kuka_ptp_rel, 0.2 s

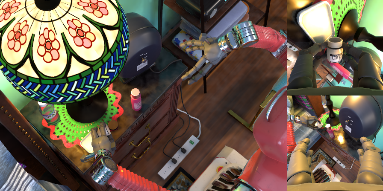R joints 62 36 -27 131 67 -90 120, 517 -91 264, 50 58 -64, 66 -74 -16, 126, tips 18 -74 147, 18 74 147, -18 74 147, -18 -74 147. L joints 32 3 21 106 -140 95 -30, 625 267 53, 62 -50 -60, 62 -16 77, 30, tips 19 22 146, 18 -24 146, -18 -27 146, -18 25 146. Torso joints 277. Camera 141 517 1589, 28 -28 -92, -74 -68 -2

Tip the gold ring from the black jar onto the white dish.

R: PTP_REL {A1 -0.01, A2 0.05, A3 0.07, A4 -0.03, A5 0.08, A6 0.03, A7 -0.05}
L: PTP_REL {A1 0.25, A2 0.57, A3 -0.35, A4 -0.73, A5 0.64, A6 -0.69, A7 5.69}
L: GRIP(14.6)
